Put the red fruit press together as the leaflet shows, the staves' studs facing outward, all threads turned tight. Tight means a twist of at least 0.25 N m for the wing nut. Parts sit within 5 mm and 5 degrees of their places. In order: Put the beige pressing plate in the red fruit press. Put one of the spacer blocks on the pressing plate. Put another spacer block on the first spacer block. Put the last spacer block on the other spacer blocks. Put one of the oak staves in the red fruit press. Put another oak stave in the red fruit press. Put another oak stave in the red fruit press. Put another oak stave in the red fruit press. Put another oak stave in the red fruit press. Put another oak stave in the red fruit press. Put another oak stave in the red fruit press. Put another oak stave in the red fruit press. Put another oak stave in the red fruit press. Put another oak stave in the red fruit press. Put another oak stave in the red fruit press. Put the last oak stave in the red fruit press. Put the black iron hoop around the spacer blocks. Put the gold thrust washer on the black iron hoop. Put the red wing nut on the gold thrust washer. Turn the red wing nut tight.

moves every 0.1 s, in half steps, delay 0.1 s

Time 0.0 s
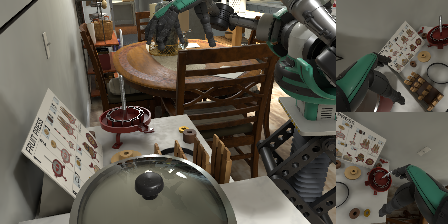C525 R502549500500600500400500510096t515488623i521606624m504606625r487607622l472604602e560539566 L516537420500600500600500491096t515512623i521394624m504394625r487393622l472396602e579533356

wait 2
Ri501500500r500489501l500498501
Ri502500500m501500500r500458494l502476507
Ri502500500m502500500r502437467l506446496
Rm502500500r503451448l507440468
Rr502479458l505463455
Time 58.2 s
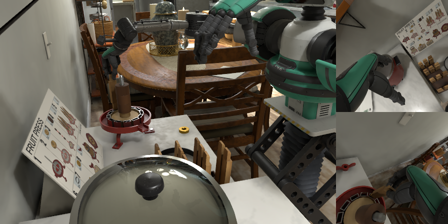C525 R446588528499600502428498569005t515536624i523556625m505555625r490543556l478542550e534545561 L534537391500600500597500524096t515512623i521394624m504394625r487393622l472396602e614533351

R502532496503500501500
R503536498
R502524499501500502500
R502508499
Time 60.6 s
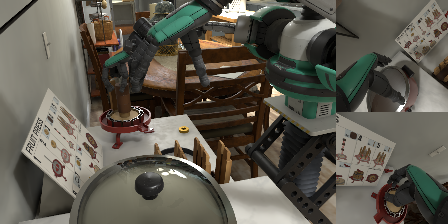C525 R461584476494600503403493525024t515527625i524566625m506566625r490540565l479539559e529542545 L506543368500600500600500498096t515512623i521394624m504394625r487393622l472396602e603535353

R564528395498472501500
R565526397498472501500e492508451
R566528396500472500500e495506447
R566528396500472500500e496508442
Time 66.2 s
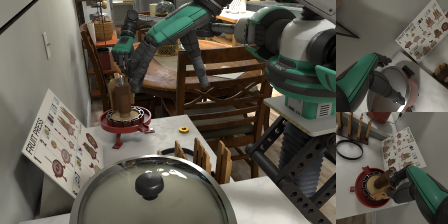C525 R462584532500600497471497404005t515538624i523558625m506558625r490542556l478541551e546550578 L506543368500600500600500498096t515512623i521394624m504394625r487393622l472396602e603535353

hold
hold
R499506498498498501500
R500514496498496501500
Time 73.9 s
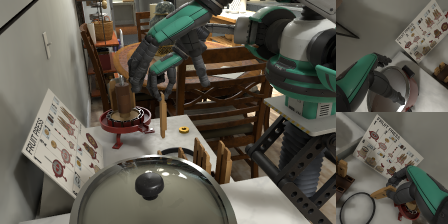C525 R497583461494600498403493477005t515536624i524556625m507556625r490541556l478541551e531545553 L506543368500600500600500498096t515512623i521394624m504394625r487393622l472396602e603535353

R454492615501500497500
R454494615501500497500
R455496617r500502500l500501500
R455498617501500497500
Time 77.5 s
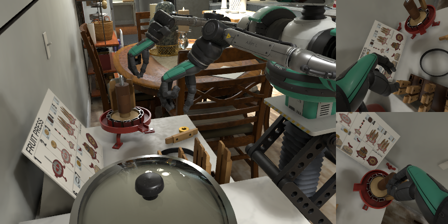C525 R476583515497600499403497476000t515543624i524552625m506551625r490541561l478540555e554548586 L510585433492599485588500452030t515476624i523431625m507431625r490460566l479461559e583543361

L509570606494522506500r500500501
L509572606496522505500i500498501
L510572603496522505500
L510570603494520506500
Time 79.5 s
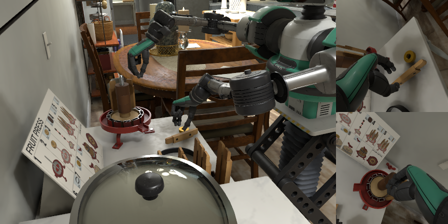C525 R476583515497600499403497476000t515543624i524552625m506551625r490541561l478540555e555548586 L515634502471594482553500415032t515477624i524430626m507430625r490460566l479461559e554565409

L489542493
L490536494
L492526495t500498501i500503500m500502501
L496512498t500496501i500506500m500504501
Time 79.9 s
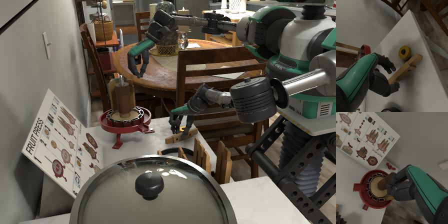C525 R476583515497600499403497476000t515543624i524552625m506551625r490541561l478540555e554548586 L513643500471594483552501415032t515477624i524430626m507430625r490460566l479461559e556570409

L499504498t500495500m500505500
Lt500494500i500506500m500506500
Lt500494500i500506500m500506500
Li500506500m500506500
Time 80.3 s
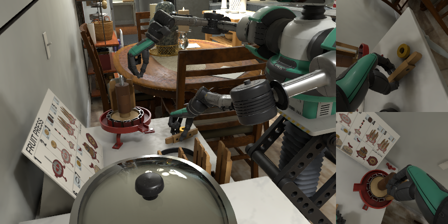C525 R476583515497600499403497476000t515543624i524552625m506551625r490541561l478540555e555548586 L512645500471594483552501415021t515472625i524436626m507435626r490460566l479461559e556571410

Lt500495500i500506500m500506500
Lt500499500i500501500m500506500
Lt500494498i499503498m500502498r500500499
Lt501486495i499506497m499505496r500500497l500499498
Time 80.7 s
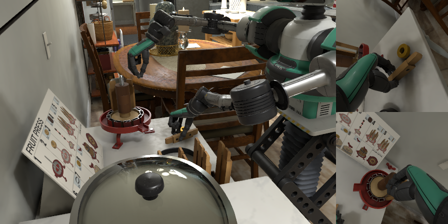C525 R476583515497600499403497476000t515543624i524552625m506551625r490541561l478540555e555548586 L512645500470594483552501415013t515469625i524441626m507441627r490460566l479461559e556571410

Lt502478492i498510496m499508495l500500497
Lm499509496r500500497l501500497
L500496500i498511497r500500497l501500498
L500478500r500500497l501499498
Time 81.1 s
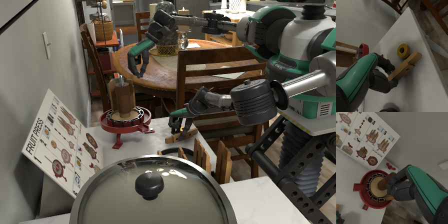C525 R476583515497600499403497476000t515543624i524552625m506551625r490541561l478540555e554548586 L512645500471594483552501415011t515467624i523441625m506441625r490460563l479461557e556571410

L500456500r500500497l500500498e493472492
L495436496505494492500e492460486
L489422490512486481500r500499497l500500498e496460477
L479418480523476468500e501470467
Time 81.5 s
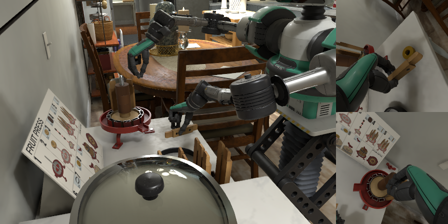C525 R476583515497600499403497476000t515543624i524552625m506551625r490541561l478540555e554548586 L511634500475595484555501417010t515467624i523441626m506441625r490460560l479461554e555564406

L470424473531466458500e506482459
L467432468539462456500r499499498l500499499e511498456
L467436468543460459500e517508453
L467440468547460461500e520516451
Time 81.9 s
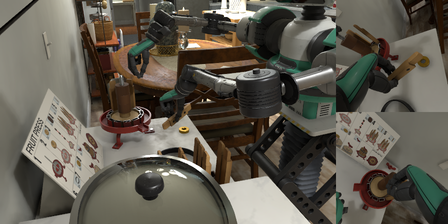C525 R476583515498600499403497476000t515543624i524552625m506551625r490541561l478540555e554548586 L507620495501600502572501430010t515467624i523441626m506441625r490459557l479460552e556562399

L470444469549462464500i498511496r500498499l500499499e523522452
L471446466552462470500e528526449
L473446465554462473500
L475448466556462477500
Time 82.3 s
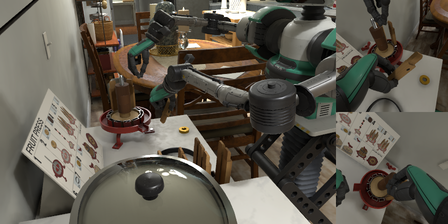C525 R476583515497600499403497476000t515543624i524552625m506551625r490541561l478540555e554548586 L501607490520589541589501455010t515467624i523441626m506441625r490457556l478458551e561566389

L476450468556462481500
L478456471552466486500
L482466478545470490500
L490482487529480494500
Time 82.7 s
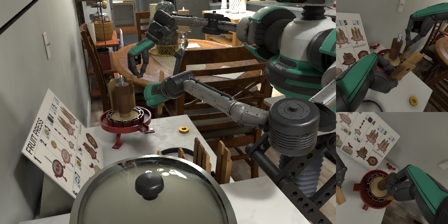C525 R476583515497600499403497476000t515543624i524552625m506551625r490541561l478540555e554548586 L496596484514562577598501482010t515467624i523441626m506441625r490457556l478458551e569573380

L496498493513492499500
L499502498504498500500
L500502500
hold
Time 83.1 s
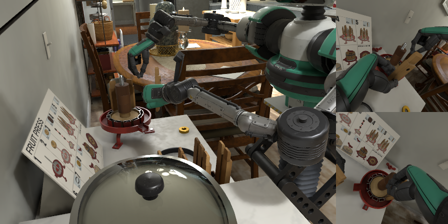C525 R476583515497600499403497476000t515543624i524552625m506551625r490541561l478540555e554548586 L494593482508550586600500491010t515467624i523441626m506441625r490457556l478458551e572577377

hold
R505490497500502500500t500501500i500499500m500499500
R512478488497506499500t500495500i500505500m501506500r500500502l500500501
R529456471492514498500t500487500i502514501m501513500l500500502
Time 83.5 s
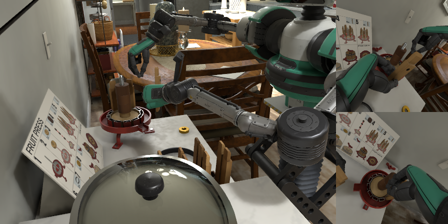C525 R476581514498600499403497477000t515542624i524552625m506551625r490541561l478540555e554548586 L494594482508550586600500491010t515467624i523441626m506441625r490457556l478458551e572577377

R547436454487524498500t500486500i500512500m500514500r500500502
R559422435483532498500i500509500r500500502l500500502
R565424425481534499500t500495500r500500502
R559446426481532499500r500500502e464474466
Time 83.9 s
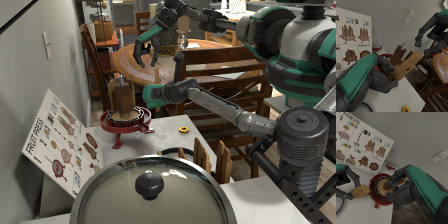C525 R487567503497599488400497497022t515529624i524565625m506565625r490541564l478540558e551545584 L494593483508550586600500491010t515467624i523441626m506441625r490457556l478458551e572577377

R545474434486526499500e468476461
R526494457491516501500r500499501l501499501
R509506481
R501504495499502498500
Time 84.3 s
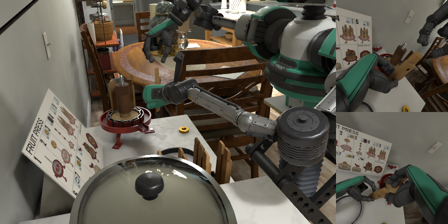C525 R495563491493598480401496513024t515527624i524566626m506566625r490540566l479539559e545541577 L494594482508550586600500491010t515467624i523441626m506441625r490457556l478458551e572577378

hold
Rl500500501
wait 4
R501500497
hold
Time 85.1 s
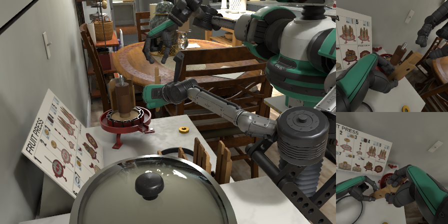C525 R495563491494598480401497514024t515527624i524566626m506566625r490540566l479539560e545541576 L494594482508550586600500491010t515467624i523441626m506441625r490457556l478458551e572577378

hold
hold
R496518505497500499500
R492538507
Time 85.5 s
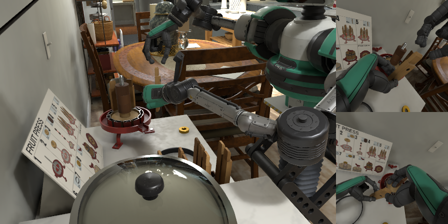C525 R495563490494598480401497514024t515527624i524566626m506566625r490540566l479539560e544541576 L494594482508550586600500491010t515467624i523441626m506441625r490457556l478458551e572577378

R494542501497500499500
R497534495
R500520496
hold
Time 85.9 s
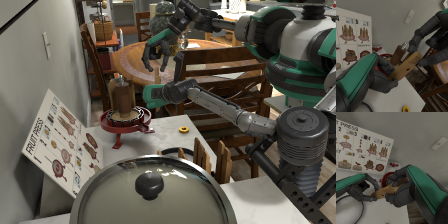C525 R493571490495597478401498514024t515527624i524566626m506566625r490540566l479539560e545544577 L494594483508550586600500491010t515467624i523441626m506441625r490457556l478458551e572577378

hold
Rt500502500i500497500m500498500
Rt500504500i500494500m500495500
Rt500504500 Lt501481493i498512495m500508497
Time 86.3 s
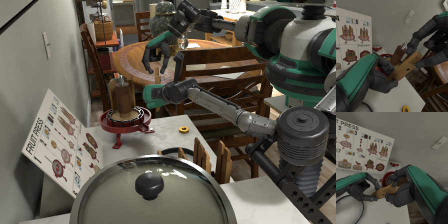C525 R493572490495597478401498514021t515528624i524564626m506565625r490540566l479539560e545544578 L494594482508550586600500491010t515467624i523441626m506441625r490457556l478458551e572577378

Rt500504500i500494500m500495500
Rt500504500i500494500m500495500
Ri500494500m500495500
Rt500504500i499494500m500495500
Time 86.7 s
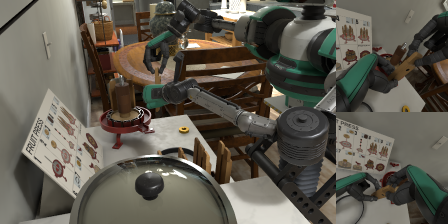C525 R493572490495597478401498514010t515533624i524557626m506558625r490540566l479539560e545544578 L494594482508550586600500491010t514467624i523442625m506441625r490457556l478458551e572577378

Rt500499500i499498499m500495500
Rm500495500
Rt500506498i499495498m500499499
Rt501516496i499493499m500498498r500500498l500500498
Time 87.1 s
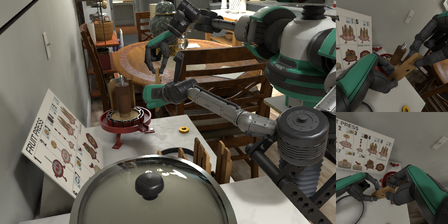C525 R493572490495597478401498514007t515531625i523554625m506553626r490540566l479539560e545544578 L494594482508550586600500491010t514467624i523442625m506441625r490457556l478458551e572577378

Rt502522493i498489497m500494496r500500497
Rt502522492i497488495m499492495r500500497l501500497
Ri497486494m499491495r500500497
Ri497487495r500500497l501501498
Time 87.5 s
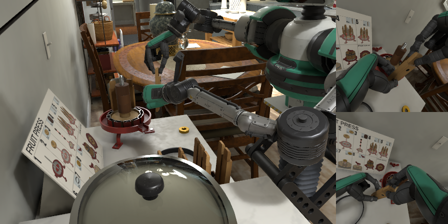C525 R493572490495597478401498514005t515534624i524553626m506554625r490540563l479539557e545544578 L494594482508550586600500491010t514467624i523442625m506441625r490457556l478458551e572577378

Rr500500497l501500498
Rm499492496r500500497l500500498 Lt503480494i499511496
Lt502485495i499508497m499506497
Rr500501497l500500498 L500498500t501495499i500503499m500502499
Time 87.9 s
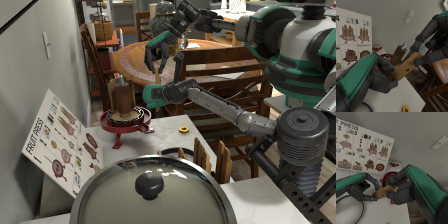C525 R493572490495597478401498514004t515534624i525553626m506554625r490540559l479540554e545544578 L494594482508550586600500491011t514467624i523442625m506441625r490457556l478458551e572577378

Lt499500500i499499500m500499500
Rl500501498 L500496500t500501500i499499500m500499500
L500494500t500501499i499498500m500498500
Rr499501499l500501499 Lt500502499i500498500m500497500
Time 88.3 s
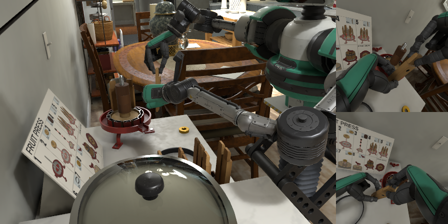C525 R493572490495597478401498514004t515534624i525553626m506554625r490541557l479540552e545544578 L494593482508550586600500491014t514470625i523440626m506439625r490457556l478458551e572576378

L501496497t500505500i500494500m500494500r500501501l500501501
L500490484t501509500i501490500m500491500r500501502l500500503
Ri496487494m500492496r500502499l500501499 L498478464t501507500r500502506l500501503
L495462436t501503500r500501504l501502506e521476465
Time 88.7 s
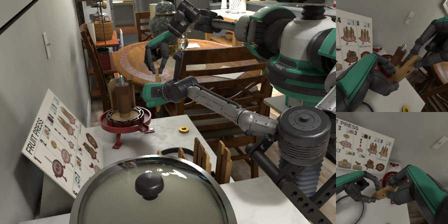C525 R493572490495597478401498514004t515534624i525553626m506554625r490542556l478541552e545544578 L494591480508550586600500491029t515476624i523432626m506432625r490458558l478459553e573576377

L494446411r500503504e529470455
L499438396494502501500r500502503l500500503e534466452
R502500499t504521493 L509440393485506502500r500501503l500500502e537462453
L527444400468508505500
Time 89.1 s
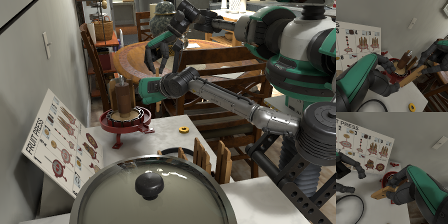C525 R493572490495597478401498514004t515534624i524552626m507554625r490543556l478542551e545544578 L494579458508555583600500490033t515478624i523429626m506429625r490461564l478461558e581568365

L542452410453510507500
R497498506502498499500 L555458419442512508500r500499501
R490498518504494500500 L561464427436514510500r500499501
R471510542509484499500 L561468434434514513500r500499501
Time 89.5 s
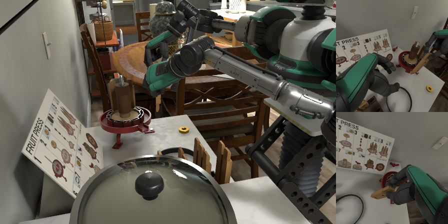C525 R493572491496598479401498512005t515534625i524552626m507554625r490543556l478542551e545545578 L503572441509579560599501484033t515477624i523429626m506429625r490461565l478461559e586559359

R453526567513476499500t505522492 L560472439432514514500
R441536586519468501500 L556476446435512515500
R436538596522466501500e538506533 L552480453441510514500
R442534587518468503500 L536488467457506509500
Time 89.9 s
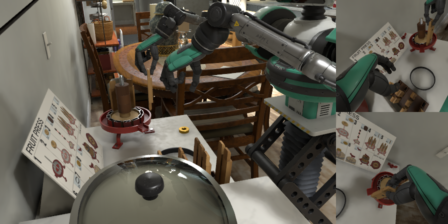C525 R482578506499599490400498493005t515534625i524552626m507554625r490543556l478542551e551547583 L515567427503599517597501475033t515477624i523429626m506429625r490460566l478461559e592549355

R454526569515474505500 L523494480474504506500
R474522539509484504500 L510502489
R488514514504494502500 L501500495496502500500
R498508504
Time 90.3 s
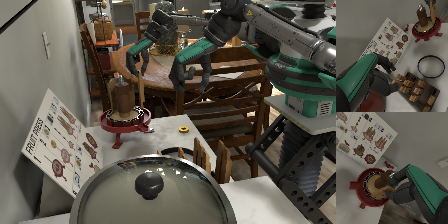C525 R474583519498600499403498476005t515534625i524552626m507554625r490543556l478542551e556548587 L519566422499600500596501472033t515477624i523429626m506429625r490460566l478461559e595545354

Rt505522492i496486494m499492497
hold
hold
R499506503500506500500
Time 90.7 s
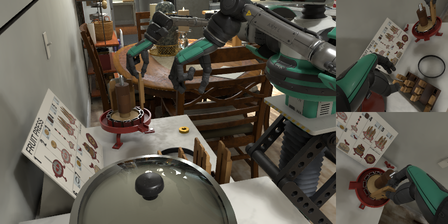C525 R474584519497600499403497477005t515534625i525552626m507554626r490543556l478542551e556548588 L519566422500600500596500472033t515477624i523429626m506429625r490460566l478461559e595545354

R496512505500512500500
R498516504500510500500
R498518501
R500522500
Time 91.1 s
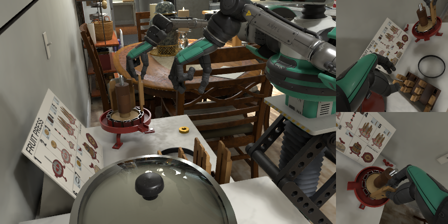C525 R473587520497600499402497482005t515534625i525552626m507554626r490543556l478542551e556549587 L519566422500600500596500472033t515477624i523429626m506429625r490460566l478461559e595545354

R497526499501500497500
R495532499501500495500
R494536497501500495500
R496524498
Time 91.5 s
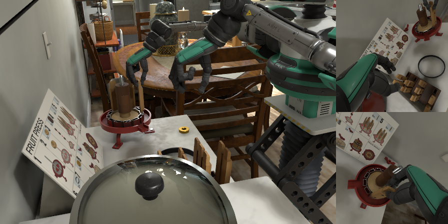C525 R473593520500600500402500483005t516533625i525552626m507554626r490543556l478542551e555550587 L519566422500600500596500472033t515477624i523429626m506429625r490460566l478461559e595545354

R500508500
hold
hold
R500502500t504517495i496489495m499495497 L501494497
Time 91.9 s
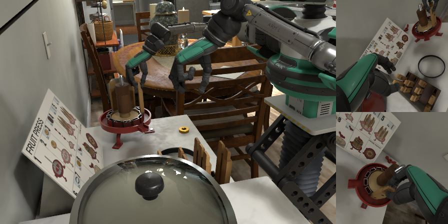C525 R472595520500600500402500483004t516533625i525552626m507554625r490543556l478542551e555551586 L519566422500600500596500472033t515477624i523429626m506429625r490460566l478461559e595545354

R500500500t501506499i499496499m500498499 L502484487500498500500
Rt500499500i500501500m500501500 L508468465500496500500
R500496500t500499500i501501500m500501500 L515454443500496500500
R500478500t500499500i500502500m500502500 L520440423500494500500
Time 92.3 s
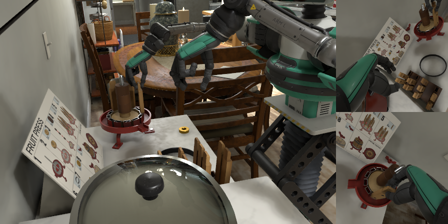C525 R472595520501600500402501483008t515531625i525553626m507555626r490543556l478542551e555551586 L520561417500600500596500473033t515477624i523429626m506429625r490460566l478461559e597544354

R502460499500498500500t500498500i500502500m500503500 L521432413500492500500
R507450491500492500500t500495499i500507499m500507500r500499501l500499501 L522434415502494499500
R512452481502482499500t500493500i500513500m500510500r500499502 L521442425502494499500
R522466462503462501500t500496500i499510500r500498506l501498505 L514460448
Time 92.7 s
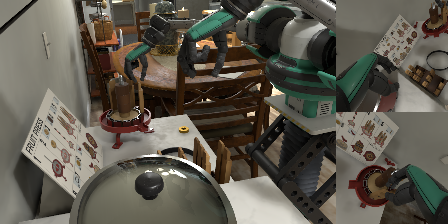C525 R473587518501600500402501478016t515528625i525558625m507560625r490543556l478541551e554549586 L525547399499600501598501478033t515477624i523429626m506429625r490460566l478461559e606542351

R532482444504442502500t500501500r500499504l501499503 L507478468
R539496436505432501500r500497504l501499506e492496495 L501490486497498499500
R539504433505430501500r500499505e487496489 Le501496502
R541508432504430502500l500499504 L500500500
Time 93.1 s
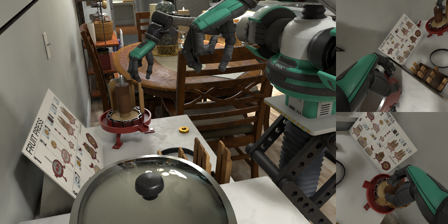C525 R481584505498600505424502435024t515527625i524566626m507567626r490539563l479539558e552548584 L526543393500600500598500480033t515477624i523429626m506429625r490460566l478461559e609541350

R541508432502430503500r500501503
R541510432502428503500
R541510432500428504500
R541512432500430504500
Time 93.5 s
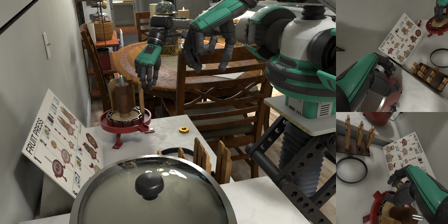C525 R489586492493600505462502408024t515528625i524566626m507567626r490540566l478539560e548549581 L526543393500600500598500480033t515477624i523429626m506429625r490460566l478461559e609541350

R539514433500430504500e465506460
R539512433499428505500
R539512433500428507500
R539514433499430505500
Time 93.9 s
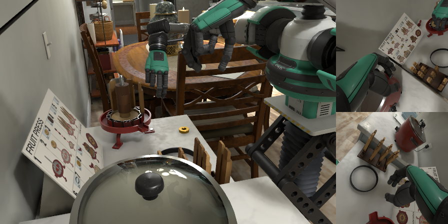C525 R497588477488599500514502401024t515528625i524566626m507567626r490540566l478539560e541551572 L526543393500600500598500480033t515477624i523429626m506429625r490460566l478461559e609541350

R538514434499430505500
R538514434496430505500e464510431
R538512434496430505500
R538512434496430505500
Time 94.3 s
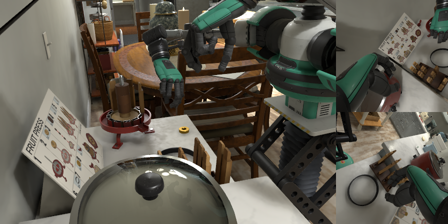C525 R506591462486599491562502421024t515528625i524566626m507567626r490540566l478539560e533555558 L526543393500600499598500480033t515477624i523429626m506429625r490460566l478461559e609541350

R538514434496428505500
R536514435495428503500
R536514435495430503500e486502401
R535514433495430503500e494498395
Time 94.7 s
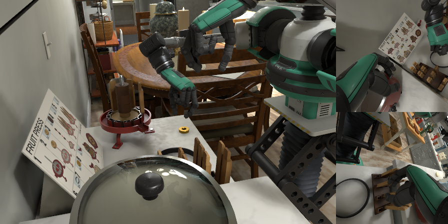C525 R514594448491598481593502464024t515528625i524566626m507567626r490540566l478539560e527558539 L526543393500600499598500480033t515477624i523429626m506429625r490460566l478461559e609541350

R535514433494430501500e502498392
R535514440494438501500
R526512450496448500500
R517512469498466501500
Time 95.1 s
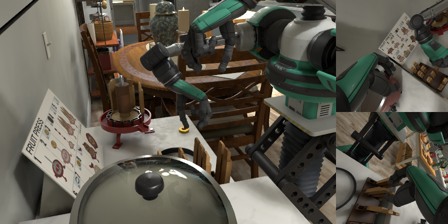C525 R522598434501597475599502512024t515528625i524566626m507567626r490540566l478539560e527557517 L526543393500600500598500480033t515477624i523429626m506429625r490460566l478461559e609541350

R508512486498484501500
hold
hold
hold
